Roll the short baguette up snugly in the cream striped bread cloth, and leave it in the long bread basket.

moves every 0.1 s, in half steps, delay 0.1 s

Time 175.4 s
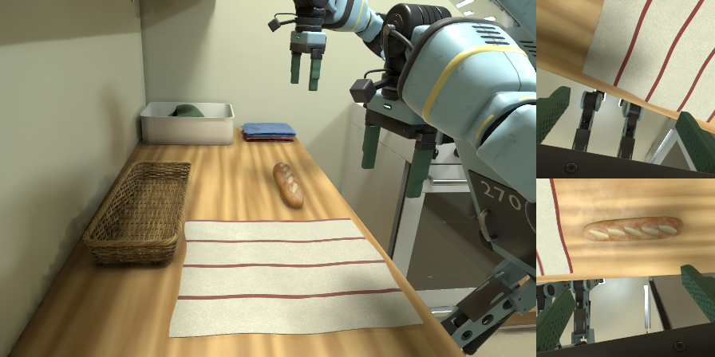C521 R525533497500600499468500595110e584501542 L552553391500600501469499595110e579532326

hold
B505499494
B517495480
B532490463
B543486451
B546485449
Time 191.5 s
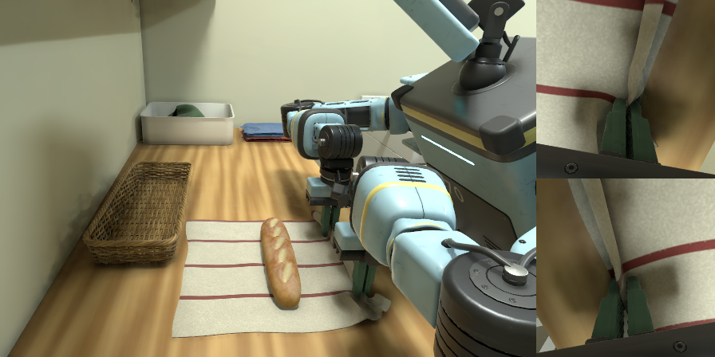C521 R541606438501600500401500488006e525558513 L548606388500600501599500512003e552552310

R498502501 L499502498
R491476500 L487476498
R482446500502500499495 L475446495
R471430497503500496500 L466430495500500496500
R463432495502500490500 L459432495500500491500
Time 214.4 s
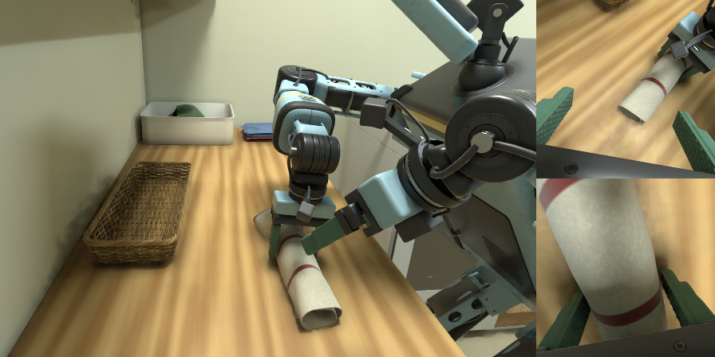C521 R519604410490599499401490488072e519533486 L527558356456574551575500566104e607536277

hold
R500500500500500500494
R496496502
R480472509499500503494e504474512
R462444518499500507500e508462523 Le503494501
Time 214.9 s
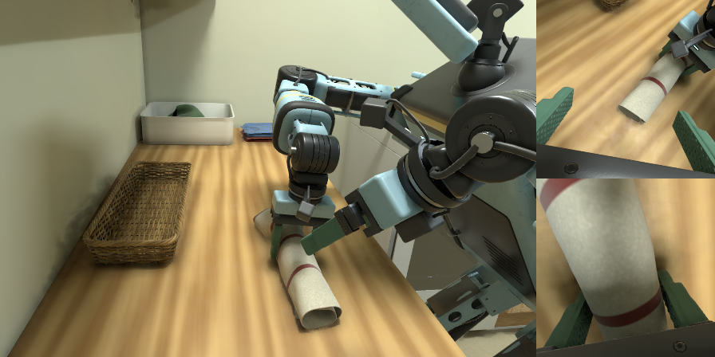C521 R518604410490599499401490488063e519533486 L527558356456574551575500566104e607536277

R455432522499500507500e508462528
R452436525501500506500
R442438526499500507500
R432452534499500507500
R421466539499500507500
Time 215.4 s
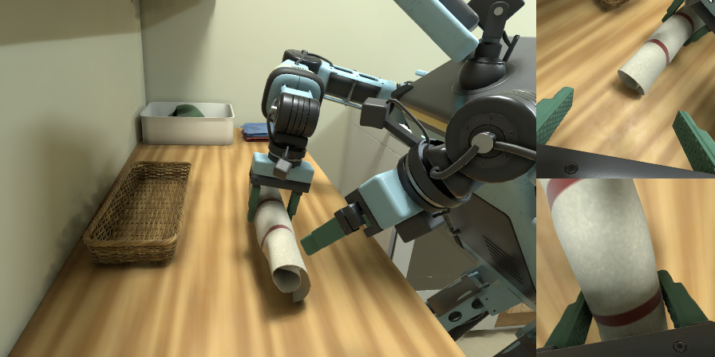C521 R504587417483599498402483488063e521524493 L527558356456574551575500566104e607535277

R412478544499500507500
R407488547499500507500e504500525
R406492545499500507500e504500520
R408492544499500507500
R409494546501500506500
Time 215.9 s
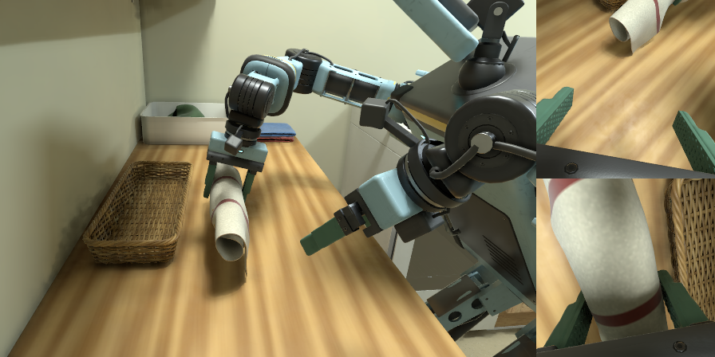C521 R480583429477597497403477488063e522524501 L527558356456574551575500566104e607535277

R407494547499500507500
R409494546499498507500
R409492546499498507500e495506491
R408492544499500507500e497504486
R408492544499500507500
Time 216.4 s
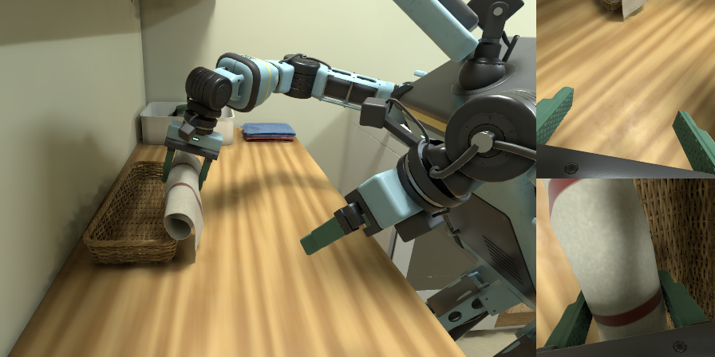C521 R456581442472596496405472488063e522527502 L527558356456574551575500566104e607535277

R408494544499500507500
R413492541499500507500
R419492538499500507500
R443494525501500506500
hold
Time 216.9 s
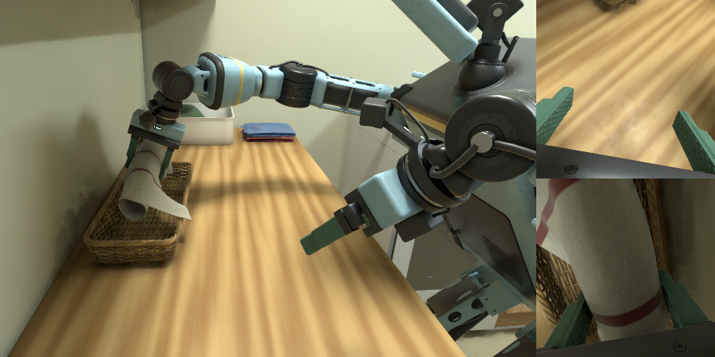C521 R433580454467594495406467488063e519532492 L527558356456574551575500566104e607535277

R497498499
hold
hold
hold
hold
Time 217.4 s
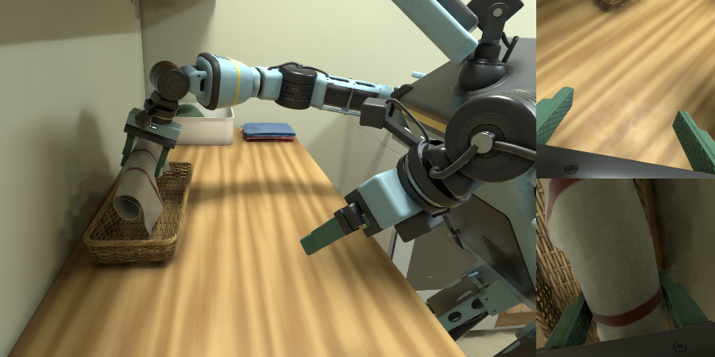C521 R431580454466594496407466488063e519532490 L527558356456574551575500566104e607535277

R501498497
hold
hold
hold
hold
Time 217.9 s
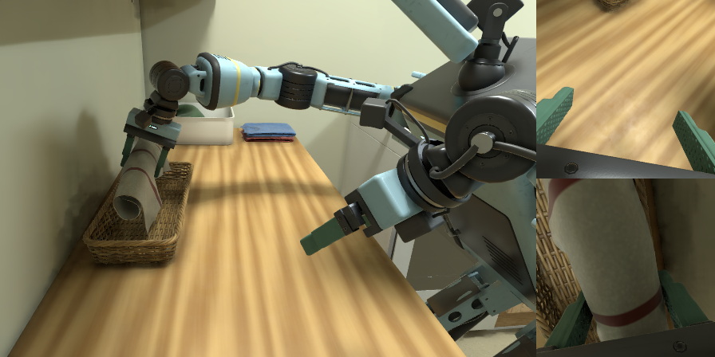C521 R431580454466594496407466488063e519532489 L527558356456574551575500566104e607535277

hold
hold
hold
hold
hold
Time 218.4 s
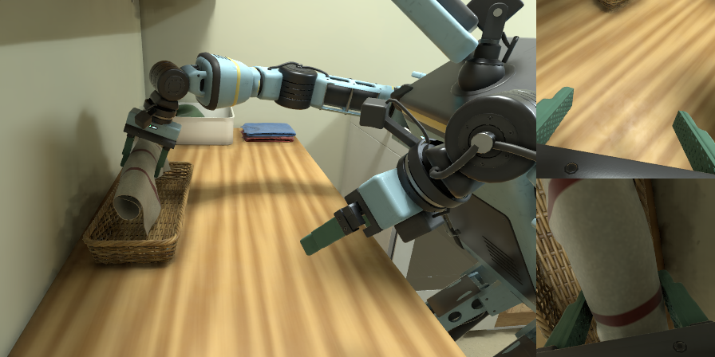C521 R431580454466594496407466488063e519532489 L527558356456574551575500566104e607535277

hold
hold
hold
hold
hold
R485526497499500503500
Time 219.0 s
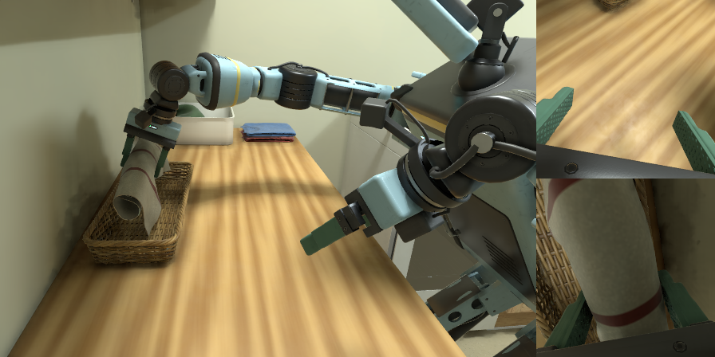C521 R431580454466594496407466488063e519532489 L527558356456574551575500566104e607535277

R470550495499500507500
R485560497
R507552501e500518525
R521544505e504508541
R525538505
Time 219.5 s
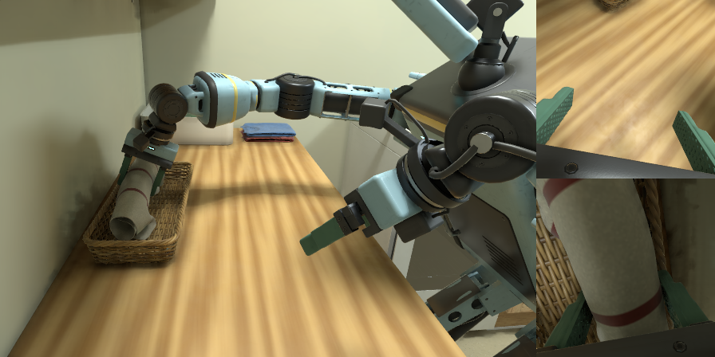C521 R429592453463593496408463488063e519538488 L527558356456574551575500566104e607535277

R527536504
R524532503
R514518501
R505506502
R502500499
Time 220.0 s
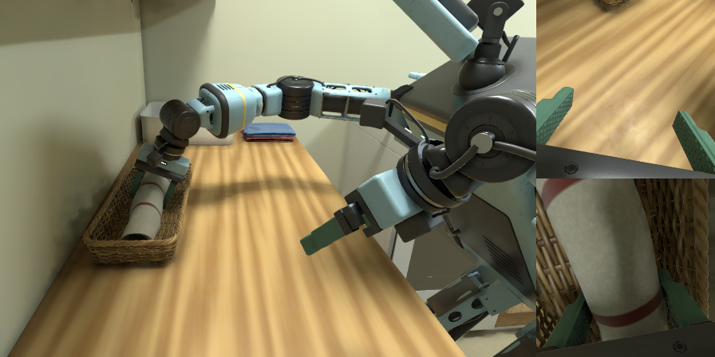C521 R435600454463593496408463488063e519540497 L527558356456574551575500566104e607535277

hold
hold
R500498500500500500518
R498496501
R497496499
R497494499
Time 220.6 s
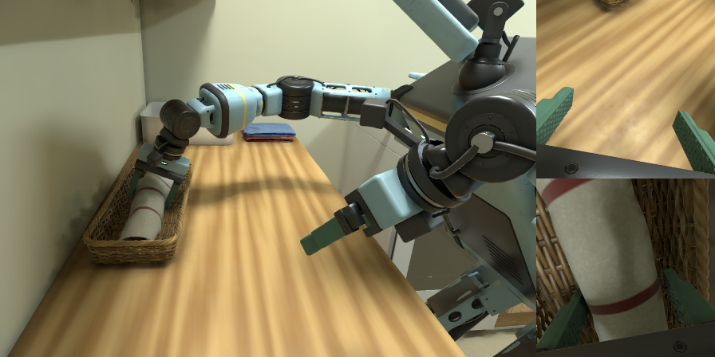C521 R435599454463593496408463488081e519540497 L527558356456574551575500566104e607535277

R502486499
R507474501
R515454503
R523436506
R532428513e514452540
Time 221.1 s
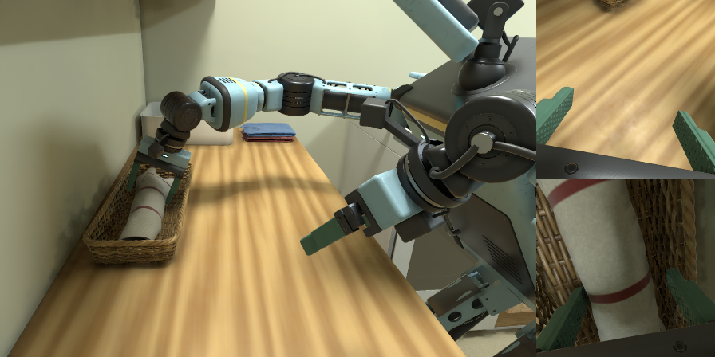C521 R436593454463593496408463488081e520537499 L527558356456574551575500566104e607535277

R538428521 Le497506499
R546432537
R556442550
R559440557
R562442558e541472573
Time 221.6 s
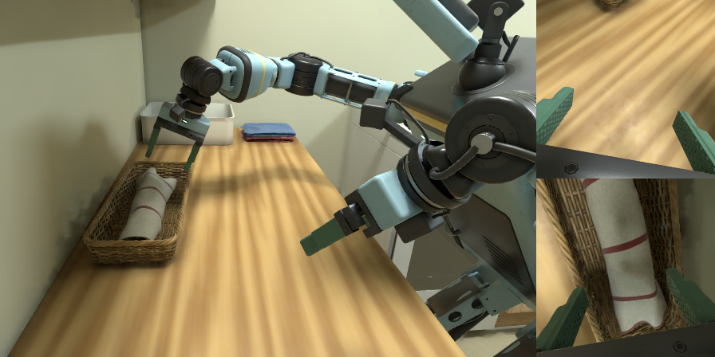C521 R447575461463593496408462488081e526526514 L527558356456574551575500566104e607536277

R562442558e546472571
R558446553e543478561
R536466533e529488537
hold
R500500500
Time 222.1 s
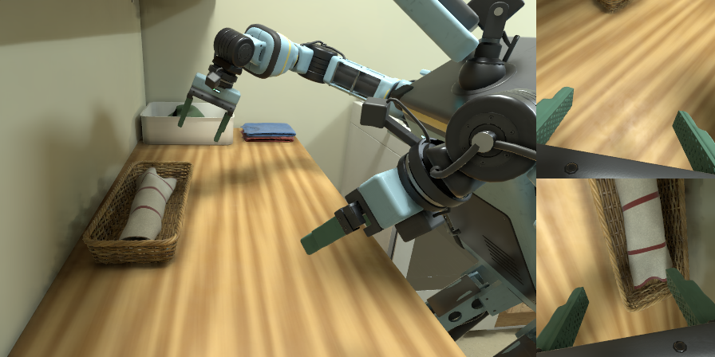C521 R462561475462592495408462488081e536521531 L527558356456574551575500566104e607536277

R499500498 L500500500
hold
hold
hold
hold
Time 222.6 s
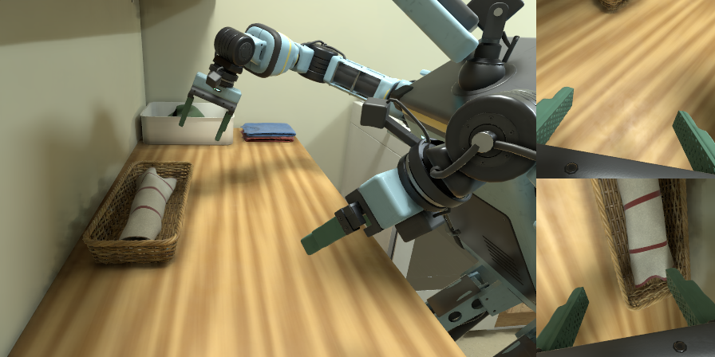C521 R462561475463593496408463488081e536520531 L527558356456574551575500566104e607536277

hold
hold
hold
hold
hold
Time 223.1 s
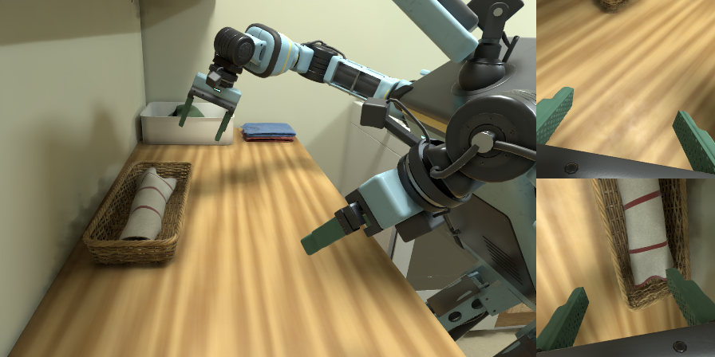C521 R462561475463593496408463488081e536520531 L527558356456574551575500566104e607536277

hold
hold
hold
hold
hold
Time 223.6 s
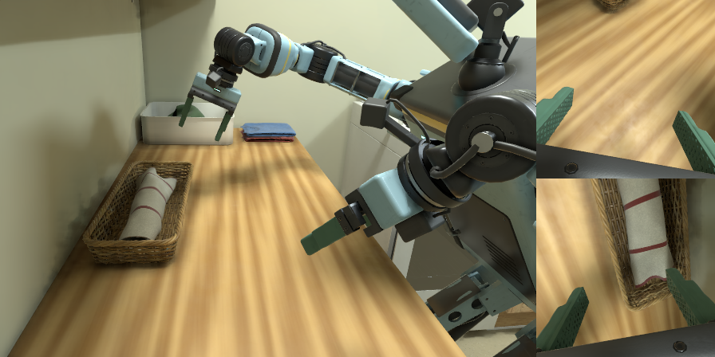C521 R462561475463593496408463488081e536520531 L527558356456574551575500566104e607536277

done
